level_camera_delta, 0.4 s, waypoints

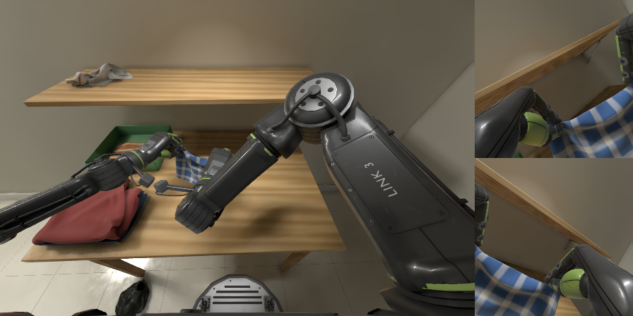R -51 382 354, 9 73 68, 29 -67 69, 0, tips 12 46 124, 21 47 125, 3 56 125, -12 47 122, -28 49 109. L -199 385 415, 39 74 55, -30 66 -69, 0, tips 14 -36 125, 20 -50 125, 5 -53 124, -12 -47 121, -28 -49 109. Base. Head 0 46. Camera 603, 0 72 70, 100 0 0

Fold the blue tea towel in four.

R486493527511483496500t507528486i497484493m501490496r500501500l500500500 L475494504511482495499t505469486i500517493m500504498r500500500l500499500 B500500500
